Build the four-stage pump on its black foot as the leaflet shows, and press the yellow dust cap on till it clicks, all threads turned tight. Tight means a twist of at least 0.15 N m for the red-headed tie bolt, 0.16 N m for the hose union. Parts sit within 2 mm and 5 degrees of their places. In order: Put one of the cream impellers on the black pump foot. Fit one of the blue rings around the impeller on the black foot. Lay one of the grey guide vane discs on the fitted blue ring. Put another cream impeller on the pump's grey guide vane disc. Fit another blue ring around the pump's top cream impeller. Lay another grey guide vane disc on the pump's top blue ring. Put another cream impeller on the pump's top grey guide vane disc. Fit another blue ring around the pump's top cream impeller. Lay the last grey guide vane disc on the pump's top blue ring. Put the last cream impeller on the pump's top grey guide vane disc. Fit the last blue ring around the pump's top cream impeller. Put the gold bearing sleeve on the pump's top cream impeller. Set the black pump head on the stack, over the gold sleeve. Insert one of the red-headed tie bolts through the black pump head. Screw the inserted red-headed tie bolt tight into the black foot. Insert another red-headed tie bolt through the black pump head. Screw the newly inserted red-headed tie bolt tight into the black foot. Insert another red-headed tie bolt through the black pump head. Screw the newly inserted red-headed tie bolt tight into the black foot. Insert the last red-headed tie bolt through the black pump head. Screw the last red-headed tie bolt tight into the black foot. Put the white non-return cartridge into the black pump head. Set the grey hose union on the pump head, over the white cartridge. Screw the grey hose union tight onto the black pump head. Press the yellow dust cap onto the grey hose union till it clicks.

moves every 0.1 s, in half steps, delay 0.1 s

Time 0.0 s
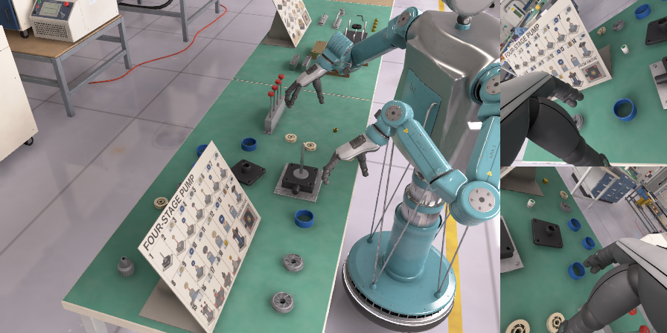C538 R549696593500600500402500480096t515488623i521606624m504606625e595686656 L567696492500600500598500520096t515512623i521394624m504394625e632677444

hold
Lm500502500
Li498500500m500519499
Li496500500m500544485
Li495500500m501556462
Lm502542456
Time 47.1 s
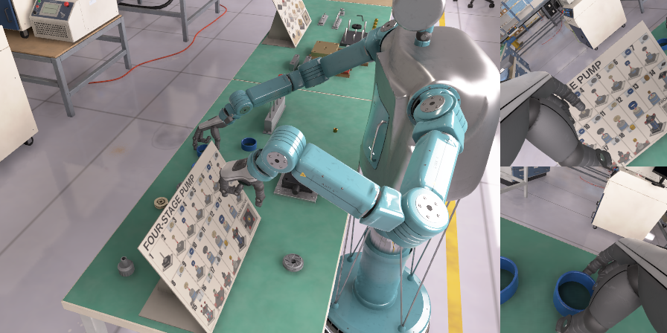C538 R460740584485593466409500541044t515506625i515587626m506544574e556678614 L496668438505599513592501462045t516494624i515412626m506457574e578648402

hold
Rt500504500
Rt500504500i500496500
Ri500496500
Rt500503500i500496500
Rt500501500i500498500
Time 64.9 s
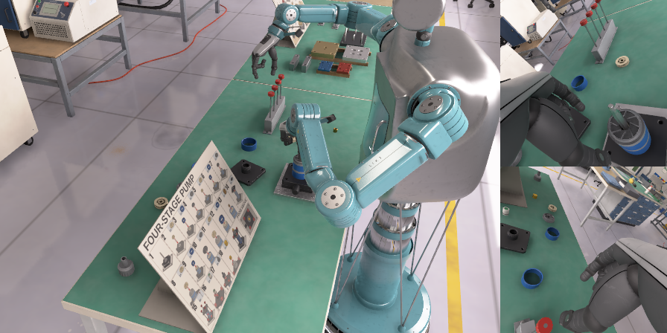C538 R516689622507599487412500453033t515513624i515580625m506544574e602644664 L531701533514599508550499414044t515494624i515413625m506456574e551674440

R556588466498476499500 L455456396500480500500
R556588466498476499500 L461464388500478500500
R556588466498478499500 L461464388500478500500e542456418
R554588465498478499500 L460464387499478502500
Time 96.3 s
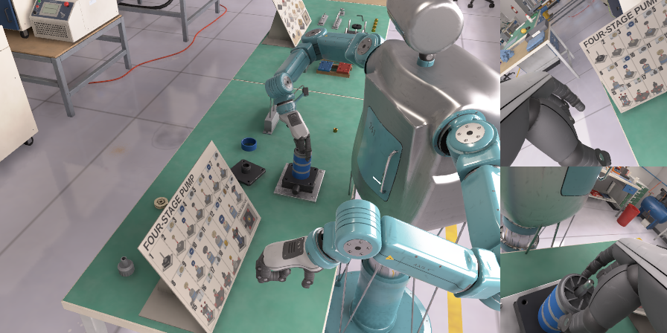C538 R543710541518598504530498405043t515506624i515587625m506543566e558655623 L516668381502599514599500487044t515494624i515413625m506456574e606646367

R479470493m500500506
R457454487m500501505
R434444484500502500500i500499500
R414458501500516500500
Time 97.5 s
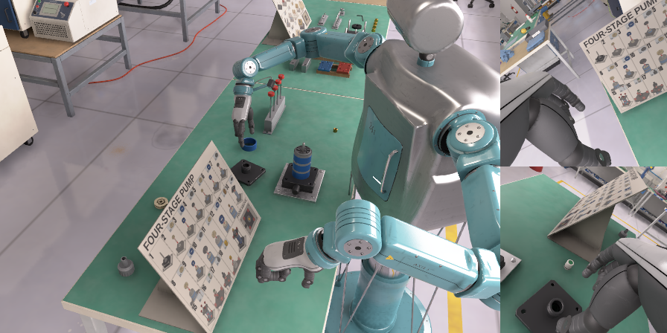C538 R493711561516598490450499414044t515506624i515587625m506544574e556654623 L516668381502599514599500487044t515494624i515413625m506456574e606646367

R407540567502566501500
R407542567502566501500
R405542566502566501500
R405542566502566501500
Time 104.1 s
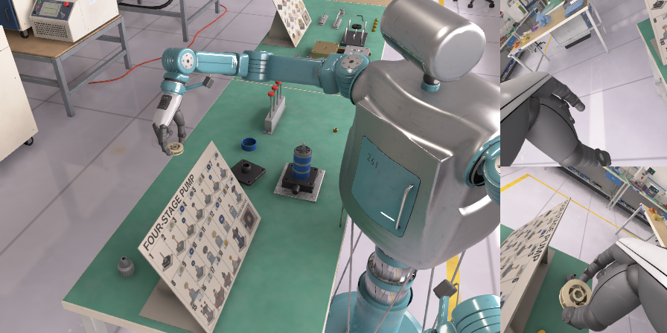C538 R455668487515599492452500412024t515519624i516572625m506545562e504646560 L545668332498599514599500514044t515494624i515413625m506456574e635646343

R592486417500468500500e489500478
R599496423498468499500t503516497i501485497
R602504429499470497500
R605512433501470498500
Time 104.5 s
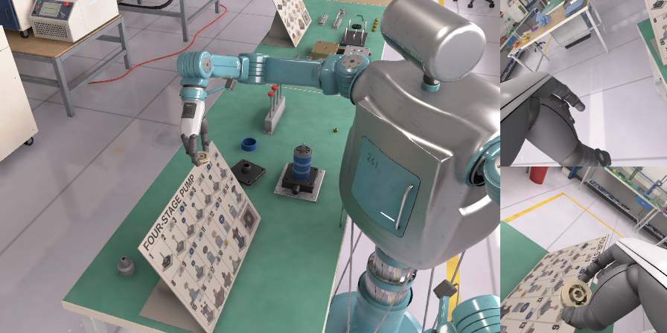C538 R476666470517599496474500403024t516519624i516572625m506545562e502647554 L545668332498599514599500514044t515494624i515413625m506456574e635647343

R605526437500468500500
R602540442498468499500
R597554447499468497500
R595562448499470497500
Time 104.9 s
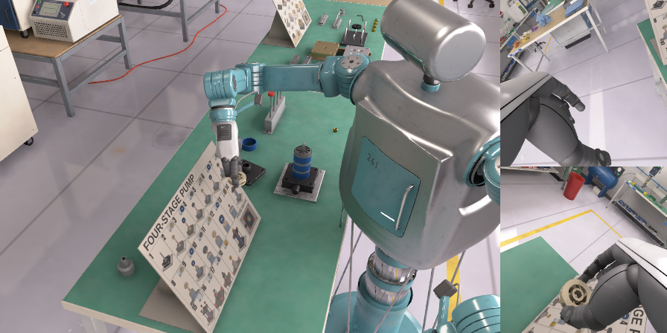C538 R498674458517599500498501400024t517519624i516572625m506545562e500653547 L545668332498599514599500514044t515494624i515413625m506456574e635647343

R596566450498470499500t500515497e498534461
R592564453500470500500
R576552463500476500500
R553536471498482499500
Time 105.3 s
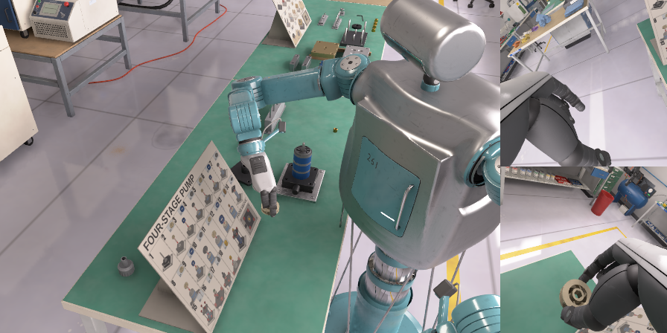C538 R517687448517599504518501402024t516519624i516572625m506545562e500660538 L545668332498599514599500514044t515494624i515413625m506456574e635647343

R528520485498490499500
R509506496
hold
hold
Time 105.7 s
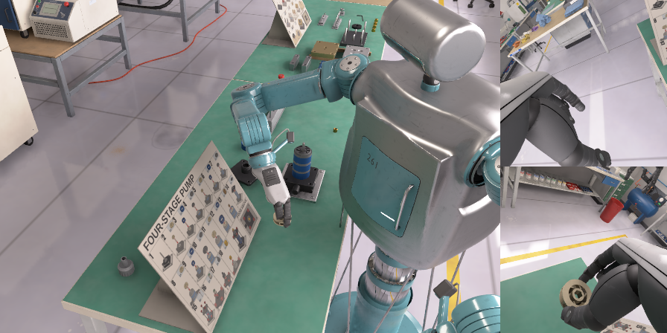C538 R520690446517598504523500403024t516519624i516572625m506545562e500662536 L545668332498599514599500514044t515494624i515413625m506456574e635647343

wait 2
B499499497
B498498490
B496496479
B494494467
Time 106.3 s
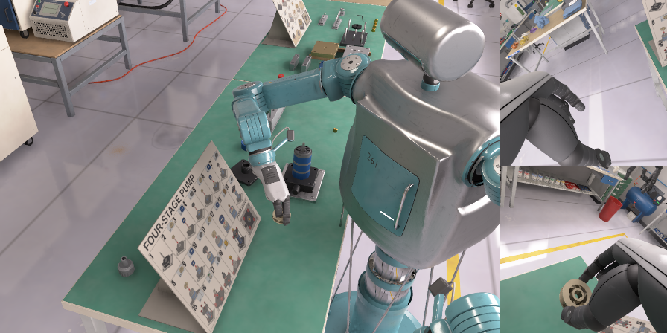C538 R520690450517598504520500402024t516519624i516572625m506545562e502662540 L541668335499599514599500511044t515494624i515413625m506456574e631647343

B492492457
B490491449
B488490441
B487489434
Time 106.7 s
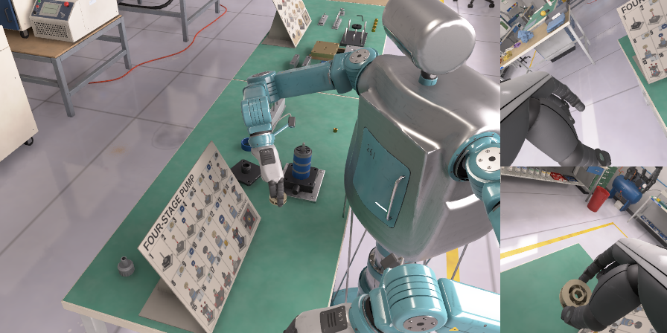C538 R519690470517598501504500400024t516519624i516572625m506545562e516662562 L522668353501599514600500495044t515494624i515413625m506456574e612647347

B486488429
B486487426
B486487424
B485487424
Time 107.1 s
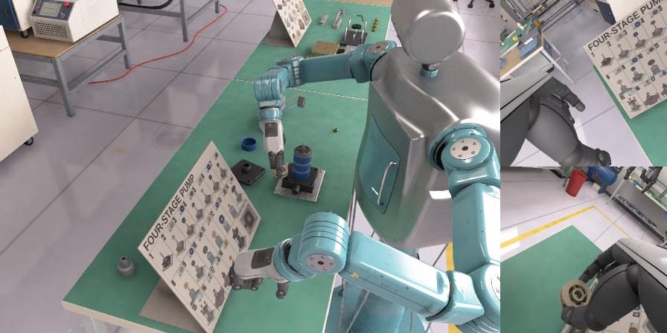C538 R523690499517598497481500402024t516519624i516572625m506545562e541662589 L499668385504599513596499473044t515494624i515413625m506456574e585647358

B485488426
B486488429
B487489434
B489490440
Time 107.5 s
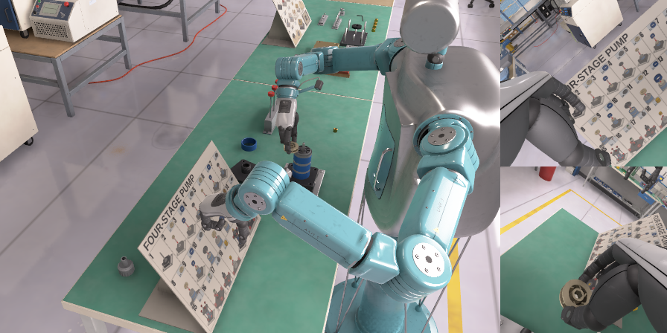C538 R533690525516598493460500408024t516519624i516572625m506545562e571662610 L485668419507599512588499452044t515494624i515413625m506456574e563647374

B491491448
B492492457
B494494468
B496496478
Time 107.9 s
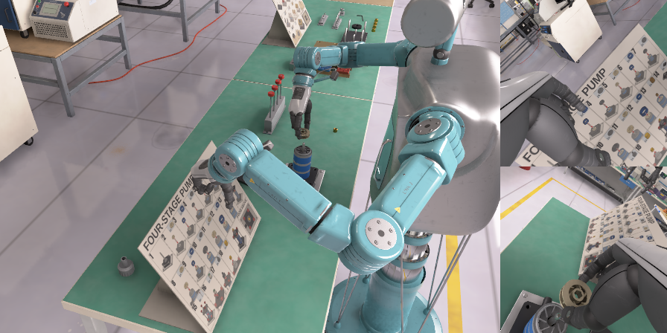C538 R543690541515598491448500415024t516519624i516572625m506545562e591662619 L480668442509599511580499440044t515494624i515413625m506456574e551647387

B498498489
hold
hold
R499514497 B500500500
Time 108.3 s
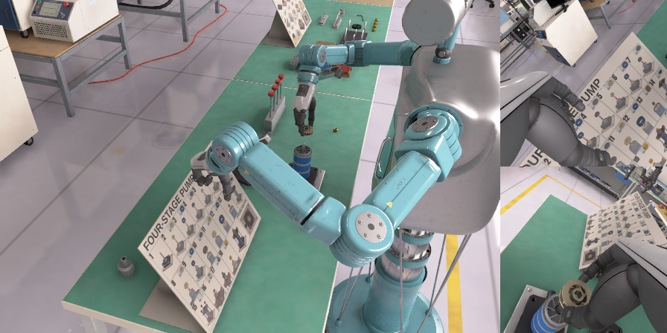C538 R544690542515598491446500416024t516519624i516572625m506545562e594662620 L480668445509599511579500439044t515494624i515413625m506456574e550647388

R497526496500502500500
R495532497
R495532497
R497530496
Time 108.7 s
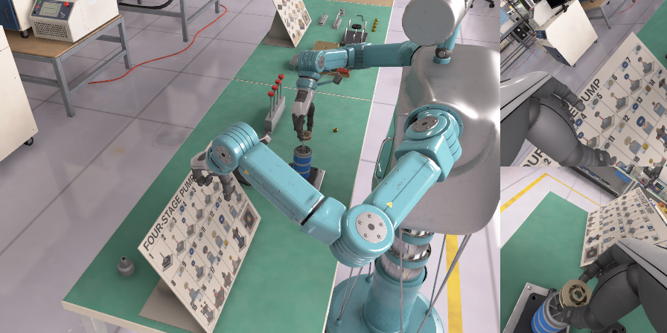C538 R543696542515598490445500416024t516519624i516572625m506545562e595665619 L480668445509599511579500439044t515494624i515413625m506456574e550647388

R499530497499502502500
R500532500
R502534501500500500500
R500526500
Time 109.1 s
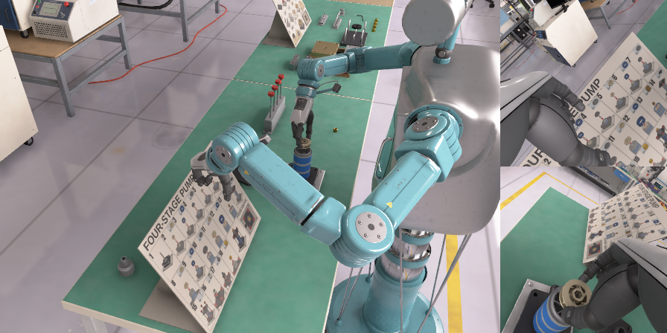C538 R543703542514598490445500417024t516519624i516572625m506545562e597668618 L480668445509599511579500439044t515494624i515413625m506456574e550647389

R500518500
R500512500
R500512500
hold
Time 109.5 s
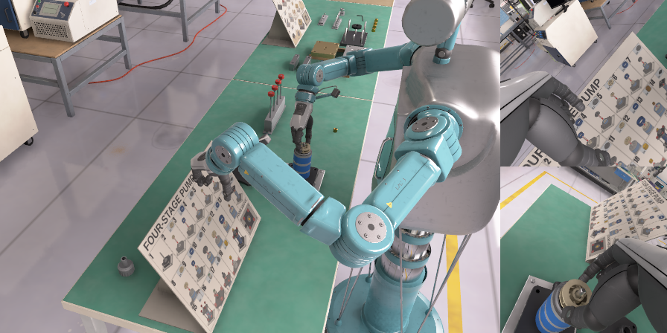C538 R543706542514598490445500417024t516519624i516572625m506545562e597670618 L480668445509599511579500439044t515494624i515413625m506456574e550647389

hold
Rt501511498i501488497
Rt500504499i500496499
Rt500499500i500501500
Rt500499500i500501500
Rt500498500i500502500
Rt500498500i500502500
R500498500t500494500i500507500m500499502
R499494502t500490500i500512500m500499506
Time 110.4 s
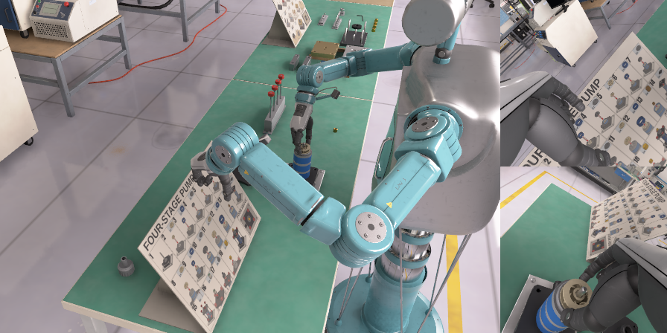C538 R543706542514598490445500417030t516515624i516576625m506545563e597670618 L480668445509599511579500439044t515494624i515413625m506456574e550647389

R493482505i500511500m500498507
R483470511m500499507
R463454524m500500506
R448446536500502500500
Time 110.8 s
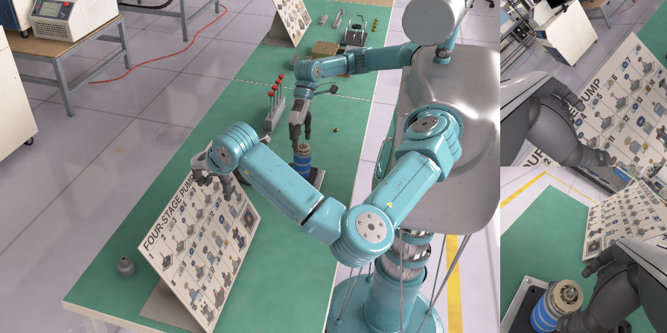C538 R539700544514598490445500417043t516507624i516587625m506543571e595667618 L480668445509599511579500439044t515494624i515413625m506456574e550647389

R437462553500514500500m500501503
R432488566500530500500
R435522577500546500500m500500501
R442550581500558500500
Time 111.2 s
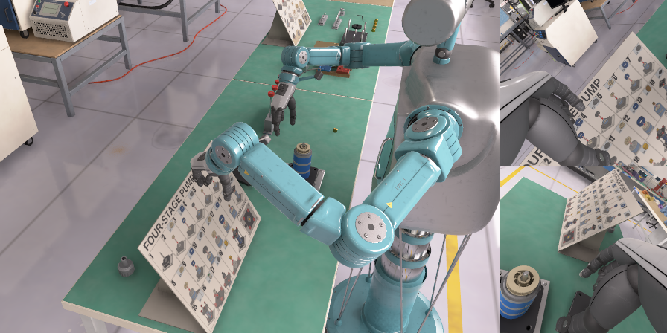C538 R525697558512598487429500429044t516506624i516587625m506544574e594664619 L480668445509599511579500439044t515494624i515413625m506456574e550647389

R444562581500564500500
R446564582502564501500
R446564582502564501500e515514501
R446564582502564501500
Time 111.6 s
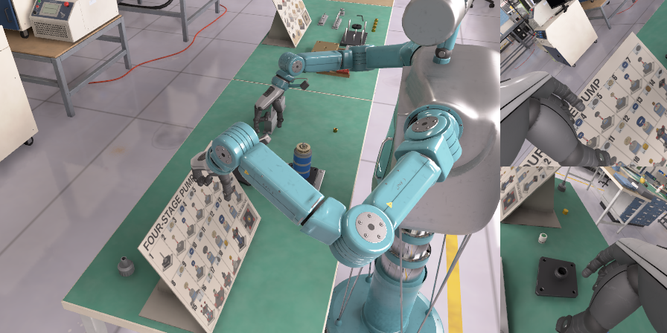C538 R513710575506598483405500469044t516506624i516587625m506544574e599667620 L480668445509599511579500439044t515494624i515413625m506456574e550646389

R446564582502564501500
R447562576502564501500
R457550561502552501500
R468536544501538503500
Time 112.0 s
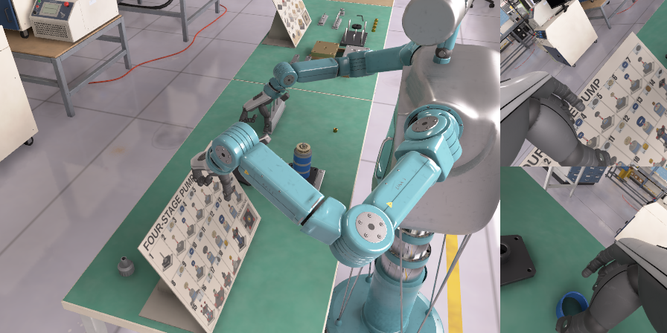C538 R502722591499598482401501513044t516506624i516587625m506544574e597672616 L479668445509599511579500439044t515494624i515413625m506456574e550646389

R484520523501520503500
R495508506502506501500
hold
hold
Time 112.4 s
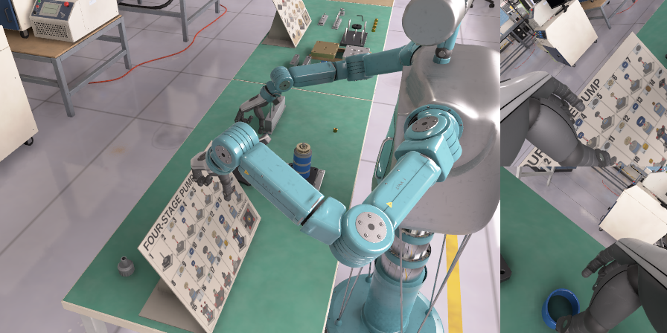C538 R500725594497598483402500521044t516506624i516587625m506544574e596673615 L480668445509599511579500439044t515494624i515413625m506456574e550646389

R500526500
R500552500
R500556500
R500548500
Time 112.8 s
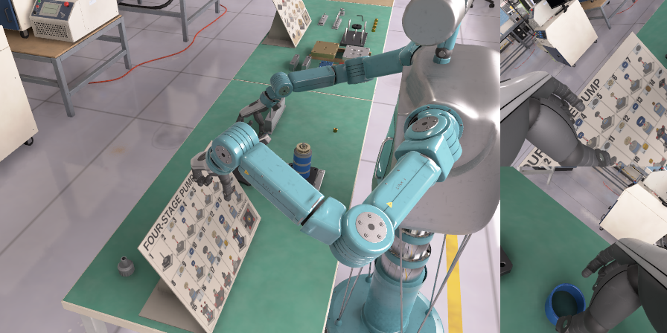C538 R499733595497598483402500521044t516506624i516587625m506544574e596676612 L479668445509599511579500439044t515494624i515413625m506456574e550646389

R500540500
R500534500
R500520500
hold
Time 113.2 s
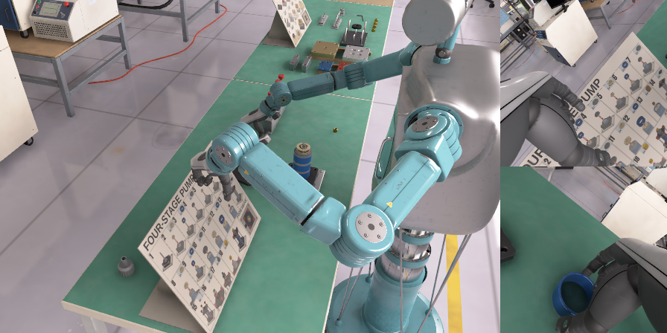C538 R499740595497598483402500521044t516506624i516587625m506544574e595678610 L480668445509599511579500439044t515494624i515413625m506456574e550646389

R500500500
hold
Rt499504500i499496500
Rt499506500i499494500
hold
Rt500505500i500495500
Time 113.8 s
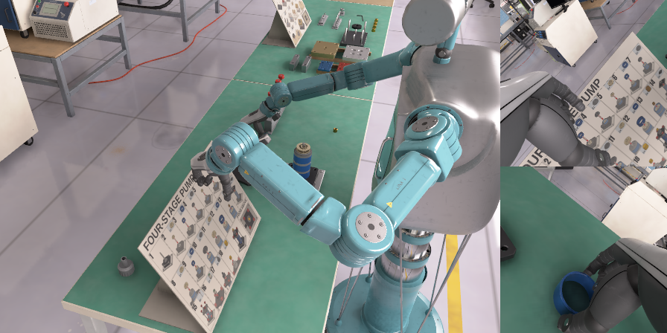C538 R499740594496598483402500521037t515511624i515582625m506544574e595678610 L480668445509599511579500439044t515494624i515413625m506456574e550646389

Rt500504500i500495500
Rt500499500i500499500
Rt501505500i501494500m500500499
Rt501511499i502489499m500500497
Rt501517498i502485498
Rm500500497
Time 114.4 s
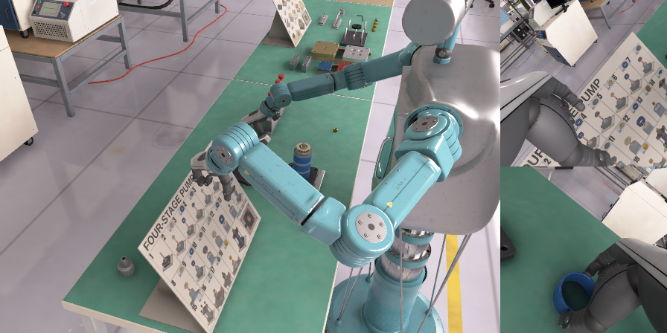C538 R499740595497598483402500521033t515513624i516579625m506544572e595678610 L480668445509599511579500439044t515494624i515413625m506456574e550646389

Rt501517498i501483497m500500497
R500498500m500500497
R500494500m500500497
R500482500m500500497
R500466500
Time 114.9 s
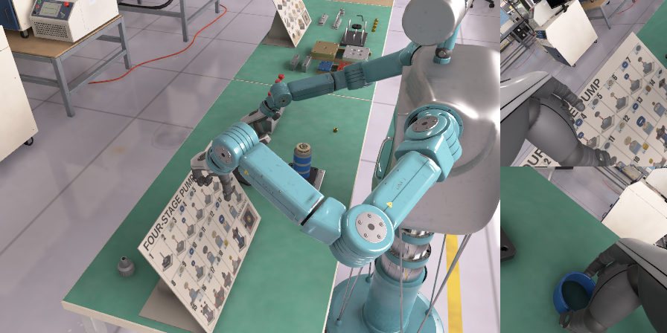C538 R499739594497598483402500521033t515513624i515578625m506544568e595678611 L480668445509599511579500439044t515494624i515413625m506456574e550646389

R504442493500496500500t501518498m500500497e503474524
R511422488500490500500
R522402475500480500500m500500497
R531390462501472498500
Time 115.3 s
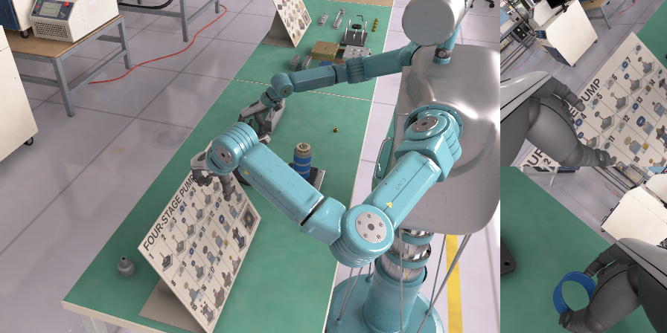C538 R501726593497599483401500516033t515513624i515579625m506544565e597672617 L479668445509599511579500439044t515494624i515413625m506456574e550647389

R534386457499468497500
R535386455498466499500t501517498m500501499
R538388452498466499500
R544398446498466499500
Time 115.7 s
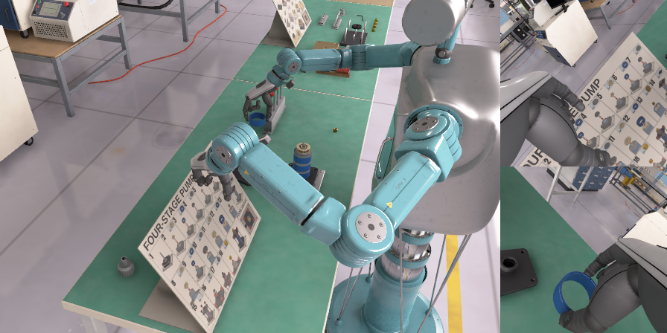C538 R508701583501599483400500493033t515513624i515578625m506544563e599663622 L479668445509599511579500439044t515494624i515413625m506456574e550647389

R557430428498466499500
R573466412498466499500e507488508
R579492404499466497500
R580504402499466497500
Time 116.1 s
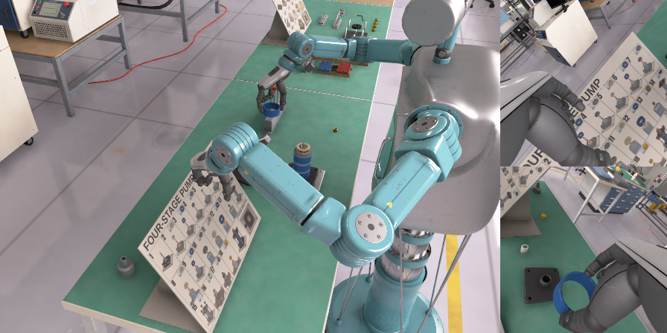C538 R522689567505599484405500469033t515513624i515578625m506545563e600660624 L480668445509599511579500439044t515494624i515413625m506456574e550646389

R580520402498466499500
R577528404498468499500
R563526422498474499500
R544520446500480500500
